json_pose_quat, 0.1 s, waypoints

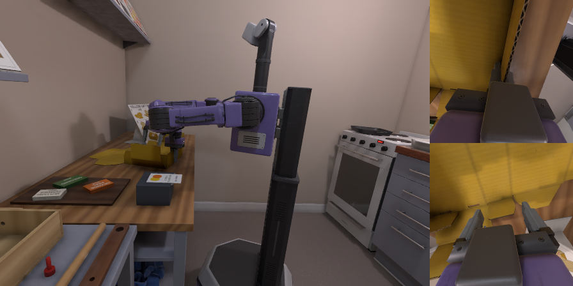R 654 -85 71, 14 2 -99, 98 13 14, 86. L 453 15 18, 1 0 -100, -99 -12 -1, 7. Base. Camera -33 971 377, 26 -94 -23, -96 -28 7
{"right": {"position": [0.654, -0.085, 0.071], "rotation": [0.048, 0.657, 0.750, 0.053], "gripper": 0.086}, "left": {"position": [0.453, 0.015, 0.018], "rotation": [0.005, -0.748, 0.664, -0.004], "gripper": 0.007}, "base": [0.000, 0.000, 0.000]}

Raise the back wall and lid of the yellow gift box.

{"right": {"position": [0.653, -0.086, 0.044]}, "left": {"position": [0.455, 0.015, 0.004], "rotation": [0.001, -0.744, 0.668, -0.001], "gripper": 0.000}, "base": [0.000, 0.000, -0.001]}
